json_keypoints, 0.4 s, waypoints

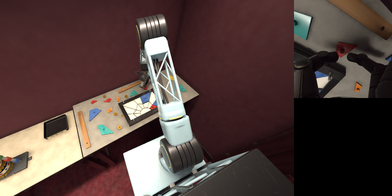R 751 -132 889, 1 -1 -100, 62 -79 1, 19, tips 0 -23 158, 30 125 157, 0 20 160, -30 124 157. Base. Head -24 52. Camera 9 173 1706, 57 -25 -79, -40 -92 0
{"arm": {"points": [750.6, -130.9, 1009.0, 739.3, -116.6, 888.8, 763.6, -147.6, 889.2], "thumb": [0.0, -22.8, 158.0], "index": [30.3, 124.6, 156.9], "middle": [0.0, 19.9, 160.2], "ring": [-30.3, 124.2, 157.5]}, "base": [0.0, 0.0, 0.000], "head": [-0.412, 0.905]}

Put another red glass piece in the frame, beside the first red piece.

{"arm": {"points": [749.4, -131.0, 981.1, 738.9, -117.1, 860.8, 763.0, -148.0, 861.5], "thumb": [0.0, -22.7, 158.3], "index": [30.3, 124.3, 157.3], "middle": [0.0, 19.8, 160.2], "ring": [-30.3, 124.5, 157.4]}}
